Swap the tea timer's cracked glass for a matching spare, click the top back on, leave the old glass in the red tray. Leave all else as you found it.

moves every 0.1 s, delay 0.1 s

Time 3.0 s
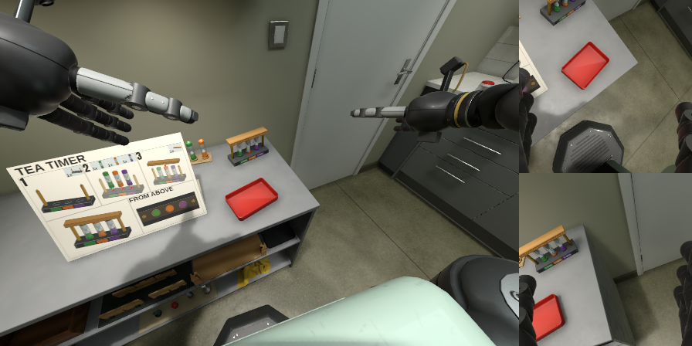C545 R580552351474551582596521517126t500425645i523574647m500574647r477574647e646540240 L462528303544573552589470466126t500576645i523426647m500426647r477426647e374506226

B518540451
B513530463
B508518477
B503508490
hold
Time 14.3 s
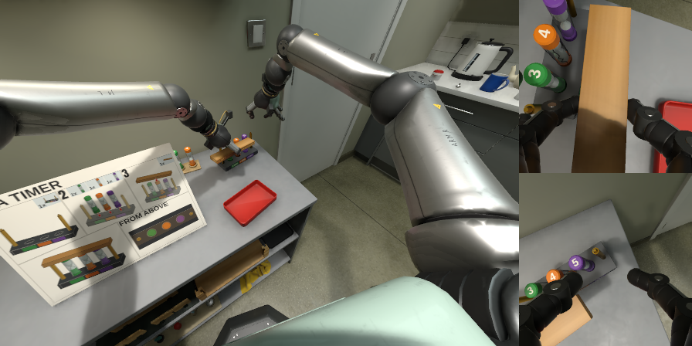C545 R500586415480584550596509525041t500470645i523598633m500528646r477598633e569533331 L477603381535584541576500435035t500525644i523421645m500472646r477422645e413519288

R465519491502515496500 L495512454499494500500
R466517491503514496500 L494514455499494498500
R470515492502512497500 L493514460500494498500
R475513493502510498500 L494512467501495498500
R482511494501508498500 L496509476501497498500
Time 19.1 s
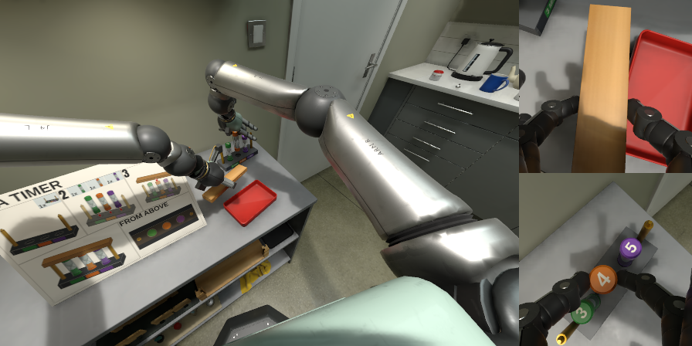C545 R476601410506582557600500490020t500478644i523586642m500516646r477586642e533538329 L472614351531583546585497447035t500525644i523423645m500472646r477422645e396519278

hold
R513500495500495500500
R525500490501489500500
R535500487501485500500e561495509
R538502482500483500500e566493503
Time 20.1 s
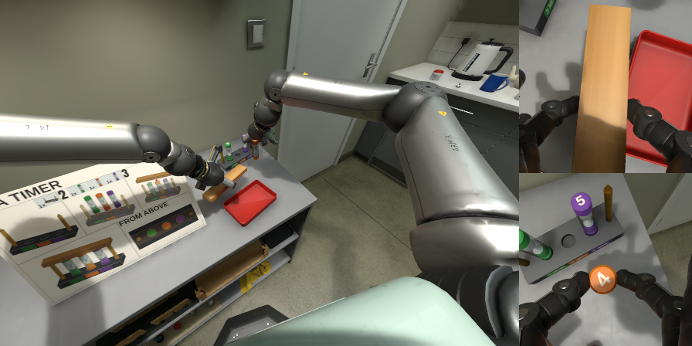C545 R500603394482581555594498534020t500478644i523584643m500516646r477584643e578537330 L472613351531583546585497447035t500525644i523423645m500472646r477422645e396519278

R518500462500483500500
R513500457500483500500
R508500453499483500500 Lm500547475
R503499452499484500500
R498499451499485500500
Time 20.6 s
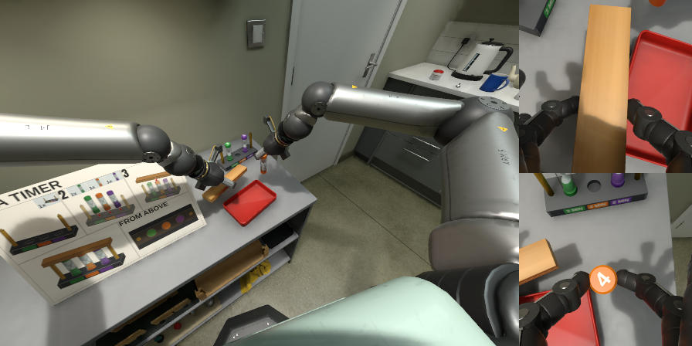C545 R507603372465582546578499562020t500478644i523584643m500516646r477584643e602540320 L472613352531583546585497447035t500525644i523423645m500472646r477422645e395519279

R495499455499488500500
R493499461499490501500
R494500470499493501500
R496500478499495500500
R497499488
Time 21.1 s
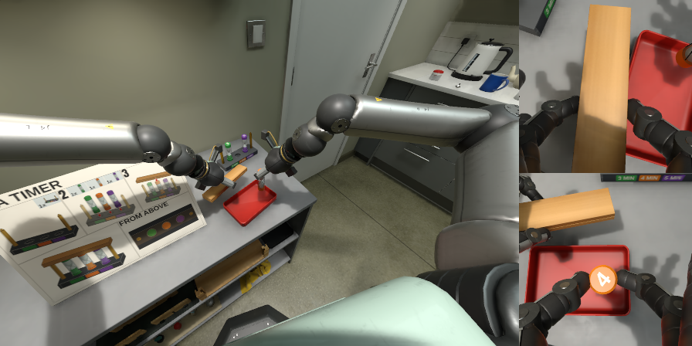C545 R504603351456582538565500576020t500478644i523584643m500516646r477584643e609542316 L472613352531583546585497447035t500525644i523423645m500472646r477422645e395519279

R498498496500499500500
hold
R500499499
R500501499
R500509499499500500500
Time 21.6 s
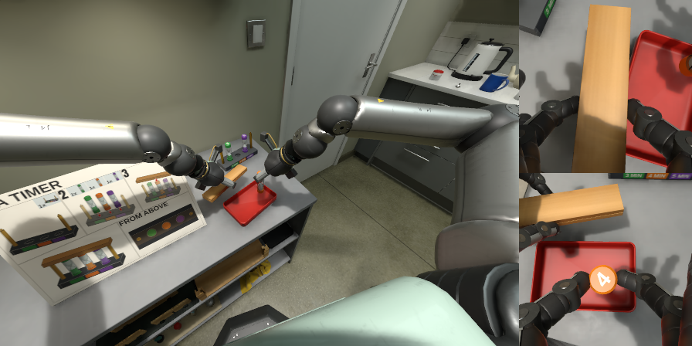C545 R504603349456582537564500577020t500478644i523584643m500516646r477584643e609542316 L472613352531583546585497447035t500525644i523423645m500472646r477422645e396519279

R500518499497500500500
R500520499
R500518499
R500514499
R500509499
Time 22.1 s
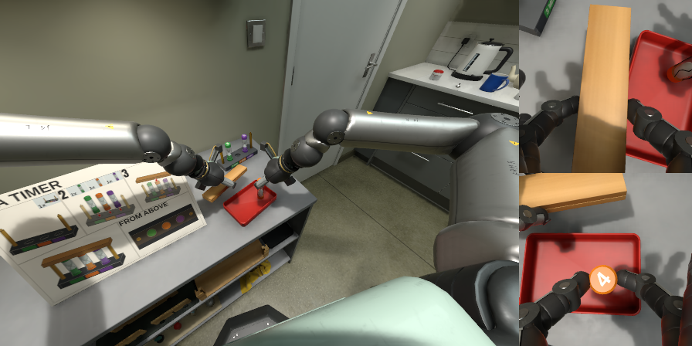C545 R504613349456583534564502577020t500478644i523584643m500516646r477584643e609546316 L472613352531583546585497447035t500525644i523423645m500472646r477422645e395519279

R500504498
hold
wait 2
R499501499t500505499i500502499m500492498r500502499
R499502499t500499500i500501500m500499500r500501500
R500501499m500501500
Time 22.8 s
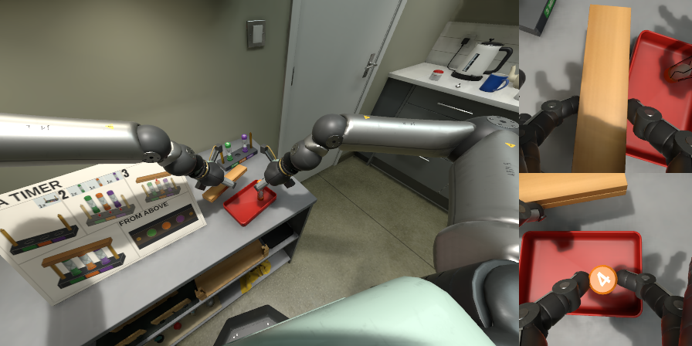C545 R504615349455583535564502577021t500478644i523584643m500517646r477584643e609547316 L472613352531583546585497447035t500525644i523423645m500472646r477422645e395519279

R500500499t500499500
Ri500499500m500501500r500499500
R499498499t500499500i500501500m500501500r500501500
Rt500495500i500503498m500507500r500503498
Rt500491500i500511493m500511500r500511493
Rt500493500i500512492m500509500r500512492
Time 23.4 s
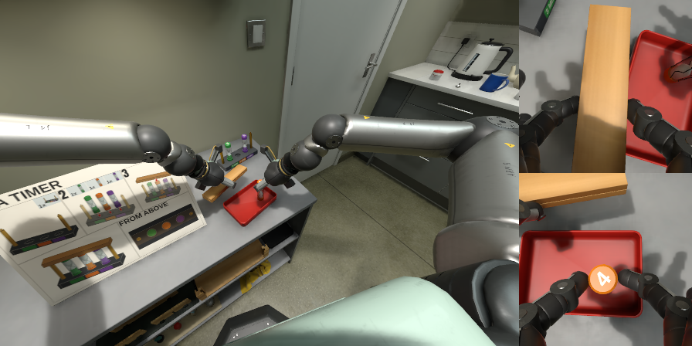C545 R504615349456583534564502577027t500475645i523585642m500520647r477585642e609548316 L472613352531583546585497447035t500525644i523423645m500472646r477422645e396519279

Rt500496500i500510493m500505500r500510493
Rt500500501i500506495r500506495
R499499499t500501500i500505496r500505496
hold
Ri500504497r500504497
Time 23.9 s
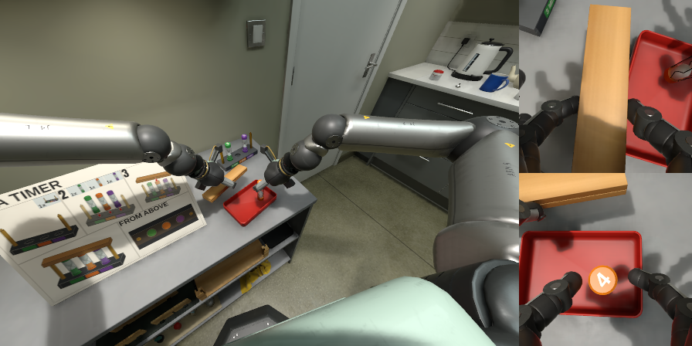C545 R504615349456583534564502577042t500469645i523597634m500529647r477597634e609548316 L472613352531583546585497447035t500525644i523423645m500472646r477422645e395519279

Ri500504496r500504496
hold
R500492499i500504497r500504497
R500480499i500503498r500503498
R498472505i500503497r500503497
R496470516
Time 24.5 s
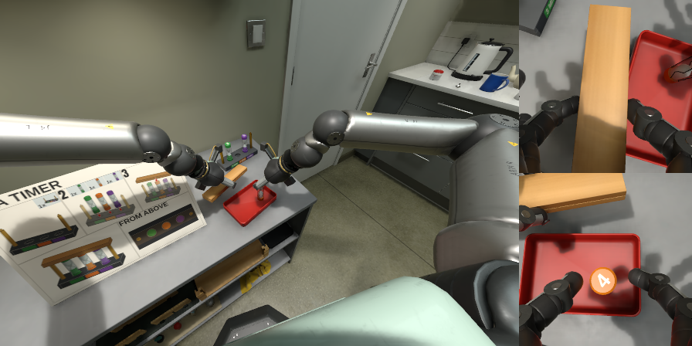C545 R504611349455583535564502577041t500470645i523602630m500529647r477602630e609546316 L472613352531583546585497447035t500525644i523423645m500472646r477422645e395519279

R494473530500501500500i500502498r500502498
R493480541500502499500e484488510
R491484547500503499500
R488486547501503499500
R481488545501502499500
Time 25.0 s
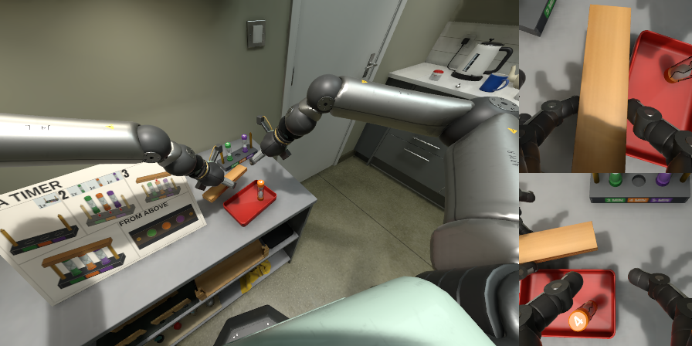C545 R501599368457583535566502575041t500470645i523601631m500529647r477601631e602540320 L472614352531583546585497447035t500525644i523423645m500472646r477422645e396519279

R473490541501502499500
R465492535
R458496527501502500500
R453499521501503500500
R450500516
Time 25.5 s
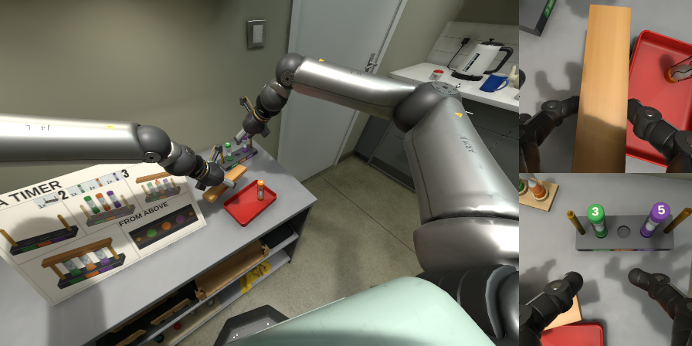C545 R485595389459584537568501573041t500470645i523601631m500529647r477601631e580536329 L472614352531583546585497447035t500525644i523423645m500472646r477422645e396519278

R449501512501502501500
R449502511
R449503512
R450504510502501500500
R449506506e438501489
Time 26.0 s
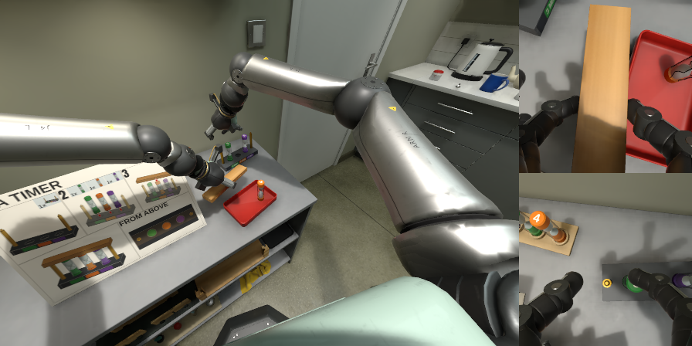C545 R460595397460583538570501571041t500470645i523601631m500529647r477601631e550536332 L472614351531583546585497447035t500525644i523423645m500472646r477422645e396519278

R449509502502501501500e438498484
R451509498e442500479
R457510494502500501500e449506479
R466510492502499501500
R476509492
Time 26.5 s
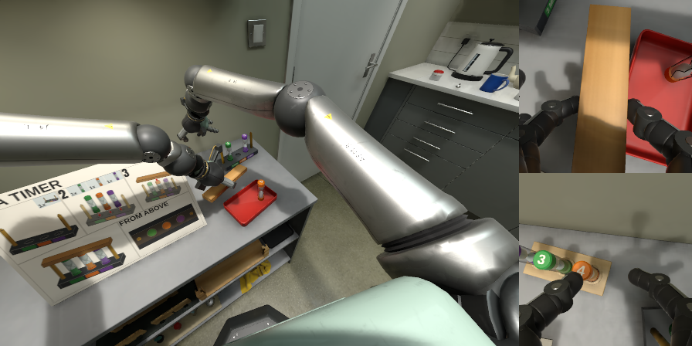C545 R431600399460582540571500570041t500470645i523601631m500529647r477601631e519535323 L473613351531583546585497447035t500525644i523423645m500472646r477422645e396519278

R486505494501499501500
R495502496
R501500498
hold
hold
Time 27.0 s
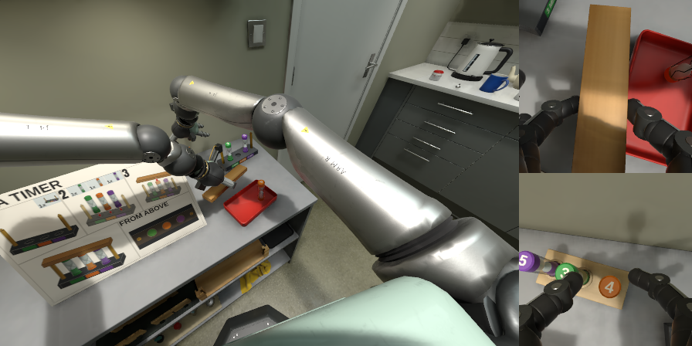C545 R423603397458581541570500571041t500470645i523601631m500529647r477601631e511539319 L473613351531583546585497447035t500525644i523423645m500472646r477422645e396519278

hold
hold
R503499498
R504499498
hold
hold
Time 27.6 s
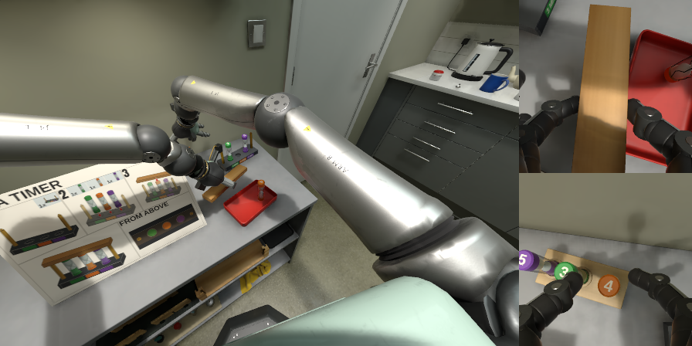C545 R423603397458581541570500571041t500470645i523601631m500529647r477601631e512538320 L473613351531583546585497447035t500525644i523423645m500472646r477422645e396519278

hold
R505507497
R507516496500501500500
R506519497
R503517498
R502513499
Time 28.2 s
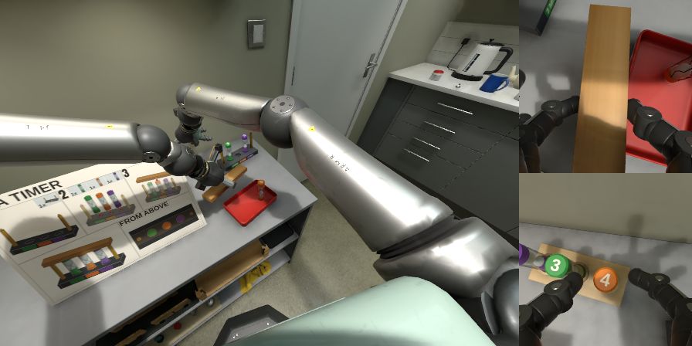C545 R425609396459581541571500571041t500470645i523601631m500529647r477601631e515540322 L472613351531583546585497447035t500525644i523423645m500472646r477422645e396519278

R502509499
R502504498
hold
hold
R501499499t500501500i500502498m500498500r500502498 Lt500470487m500547474
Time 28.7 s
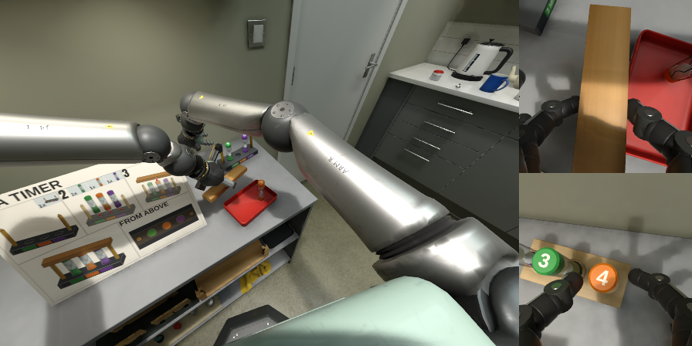C545 R425614396459581541571500571041t500470645i523601631m500529647r477601631e516543322 L473613351531583546585497447035t500525644i523423645m500472646r477422645e396519278

Rt500505500m500495500
hold
Rt500505500i500502498m500495500r500502498
Rt500505500m500495500
Rt500505500m500495500
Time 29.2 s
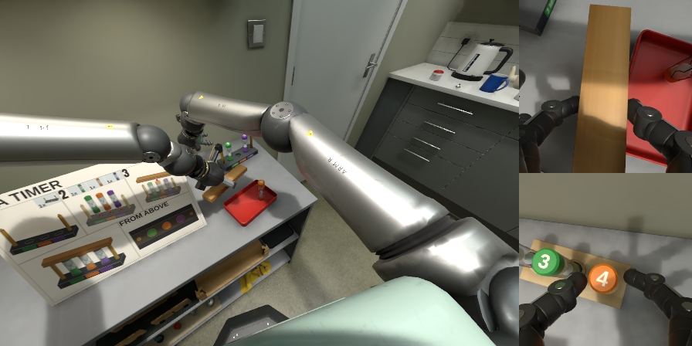C545 R425614396459581541571500571032t500474645i523600631m500524647r477600631e515543322 L473613351531583546585497447035t500525644i523423645m500472646r477422645e396519278

Rt500505500m500495500
Rt500505500m500495500
Rt500501500m500498500
Rt500504498i500501499m500492497r500501499
Rt500508497i500498501m500486495r500498501
Rt500510496i500495504m500484493r500495504
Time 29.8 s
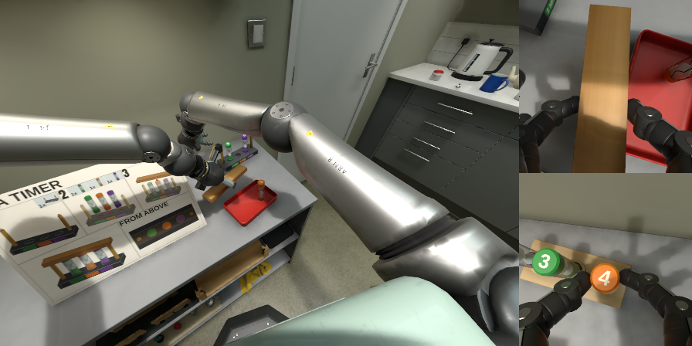C545 R425614396459581541571500571023t500479645i523600632m500519647r477600632e515543322 L473613351531583546585497447035t500525644i523423645m500472646r477422645e396519278

R502498498i500494505m500485494r500494505
R502494498t500511496i500496503m500484494r500496503
R502488499i500497502r500497502
R501483499
R501480498i500498502r500498502
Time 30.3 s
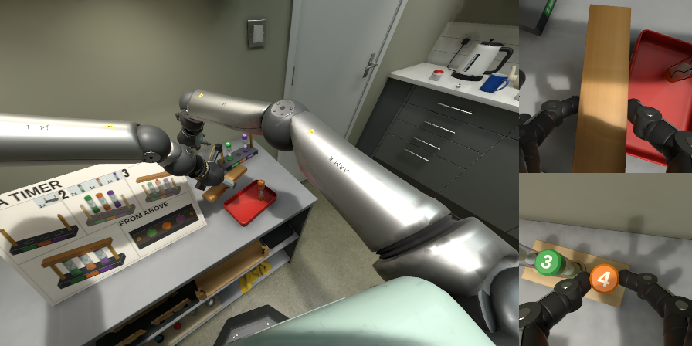C545 R425612396459581541571500571020t500480644i523591639m500518646r477591639e516542322 L473613351531583546585497447035t500525644i523423645m500472646r477422645e396519278

R501481498i500497502r500497502
R502485498i500498501r500498501
hold
R502497499
hold
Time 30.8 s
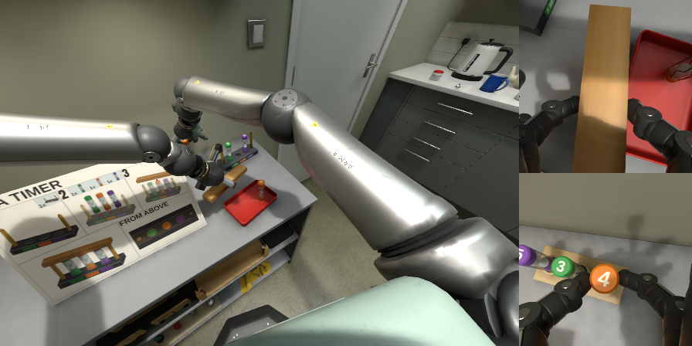C545 R425604396459581541571500571020t500480644i523585643m500518646r477585643e516537322 L473613351531583546585497447035t500525644i523423645m500472646r477422645e396519278

hold
R509487498500505500500
R518473498499511499500
R525463498498515499500
R528461498498517499500
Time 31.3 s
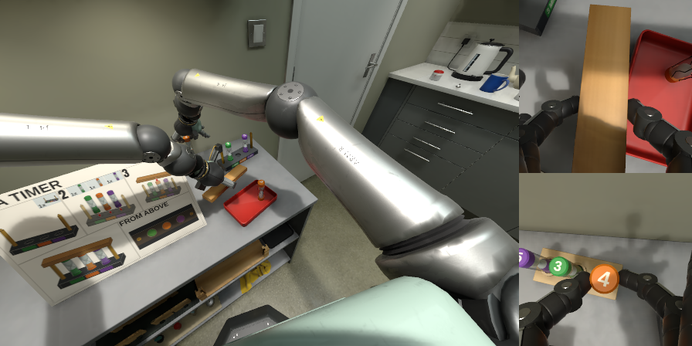C545 R429598396463582544576500565020t500480644i523584643m500518646r477584643e518533322 L473613351531583546585497447035t500525644i523423645m500472646r477422645e396519278

R530461500498518499500
R531464502498518499500
R533470507499518499500
R536478511500518500500
R539487516501519501500
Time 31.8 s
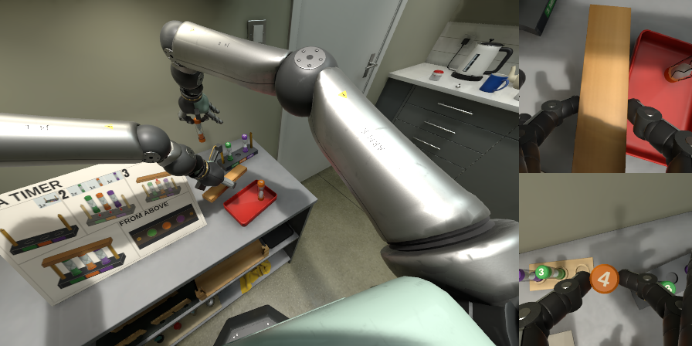C545 R445579398480583551593501536020t500480644i523584643m500518646r477584643e521521320 L472613352531583546585497447035t500525644i523423645m500472646r477422645e396519279

R540495518501518500500
R539501517502518500500
R537506513502518500500
R533512508501517499500
R528514505501515499500
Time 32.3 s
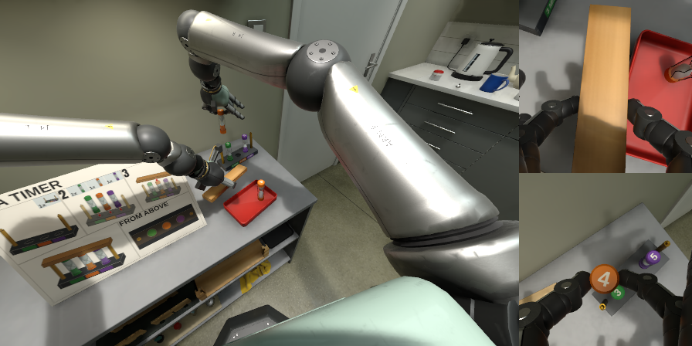C545 R466577408498582557600501502020t500480644i523584643m500518646r477584643e526521322 L472613351531583546585497447035t500525644i523423645m500472646r477422645e396519278

R521513502501511499500
R514509501501508500500
R507504499500504500500
hold
hold
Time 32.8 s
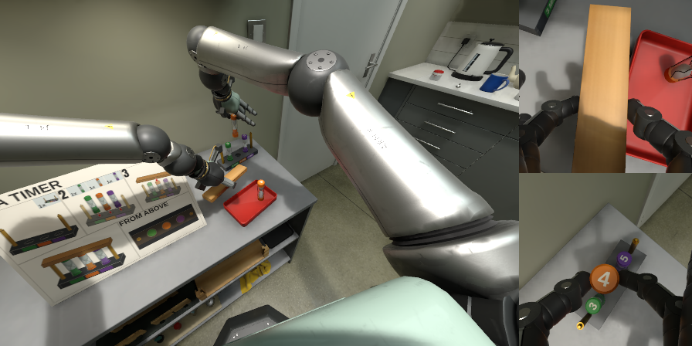C545 R476583410509581558599501483020t500480644i523584643m500518646r477584643e527524323 L472613351531583546585497447035t500525644i523423645m500472646r477422645e396519278

hold
hold
hold
R501513499499500499500
R501526499
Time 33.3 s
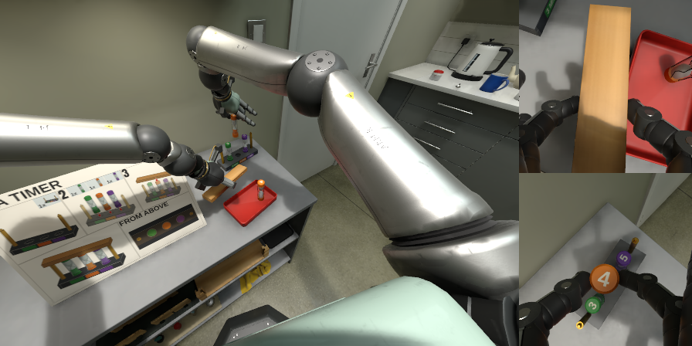C545 R476583410510581558599500483020t500480644i523584643m500518646r477584643e526524323 L472613351531583546585497447035t500525644i523423645m500472646r477422645e396519278

R501532499
R501532499
R501533498500500500500
R501531498
R501525498
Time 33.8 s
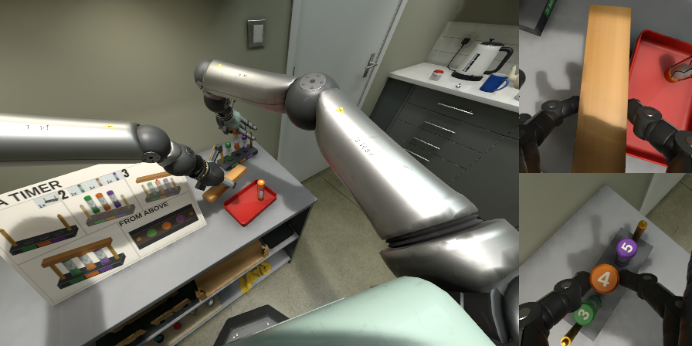C545 R476601410511582557599499483020t500480644i523584643m500518646r477584643e527532326 L472613351531583546585497447035t500525644i523423645m500472646r477422645e396519278

R501518498
R501510498
hold
hold
hold
R501499499
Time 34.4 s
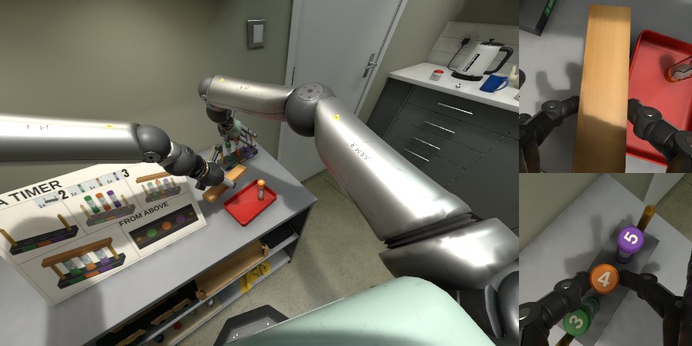C545 R476608410510582557599499483020t500480644i523584643m500518646r477584643e527537327 L472613351531583546585497447035t500525644i523423645m500472646r477422645e396519278

R501501499
R501504499
R501505499
R501506499
R501504499
hold
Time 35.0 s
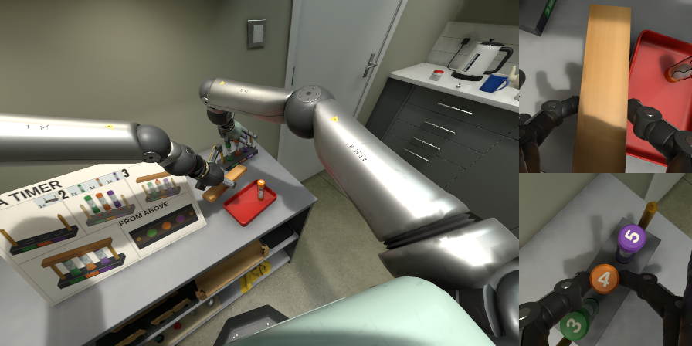C545 R476610410511582557599499483020t500480644i523584643m500518646r477584643e527538327 L472613351531583546585497447035t500525644i523423645m500472646r477422645e396519278

R501499498
R501499498
hold
hold
hold
R500499499
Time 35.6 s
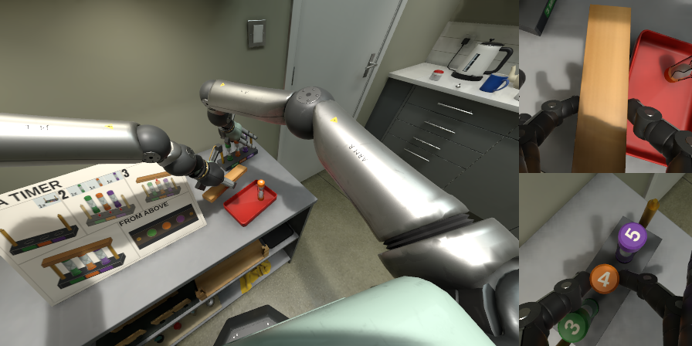C545 R476612410510582557599499483020t500480644i523584643m500518646r477584643e527538327 L472613351531583546585497447035t500525644i523423645m500472646r477422645e396519278

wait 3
R501500498t500505499i500503498m500492498r500503498
Rt500501500i500501500m500499500r500501500
Rt500499500m500501500
R501499499
Rt500499500
